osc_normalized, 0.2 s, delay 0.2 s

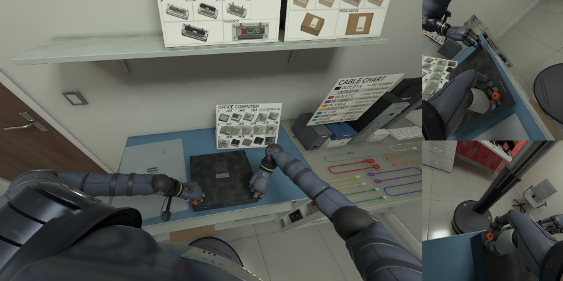R 438 -90 111, 0 0 -100, -99 15 0, 17, tips 15 30 125, 24 62 125, 7 61 125, -10 40 66, -22 39 59. L 288 174 110, 0 0 -100, -50 87 0, 16, tips 15 -31 125, 24 -62 126, 6 -62 125, -10 -40 66, -21 -39 59. Base. Camera 122 29 788, 60 24 -76, 37 -93 0

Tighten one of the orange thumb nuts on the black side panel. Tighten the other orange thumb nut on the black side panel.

[-0.001, -0.004, -0.006, -0.007, 0.004, -0.466, 1.00, 0.010, 0.059, -0.019, 0.001, -0.022, -0.005, -0.006, -0.024, -0.012, 0.000, -0.001, -0.016, 0.005, 0.006, -0.013, -0.002, 0.004, -0.004, 0.002, 0.000, -0.463, 1.00, 0.017, -0.099, -0.056, -0.007, 0.052, -0.023, -0.006, 0.047, -0.029, 0.000, 0.000, -0.006, 0.006, 0.000, -0.009, 0.000, 0.000, 0.000]
